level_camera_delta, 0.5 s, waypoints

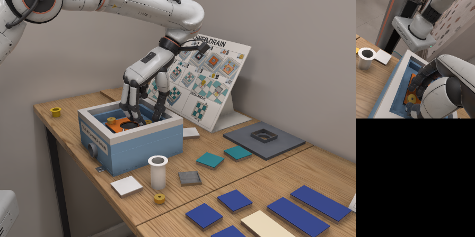R -82 387 870, 0 100 0, -87 0 -49, 26, tips 22 42 176, 34 90 178, 8 90 177, -14 58 90, -31 57 79. Base. Camera 492, 0 41 91, 100 -1 0

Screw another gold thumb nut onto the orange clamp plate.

R498500500500378500501t500499501i500500500m500499500r500499504l501500504 B500500499
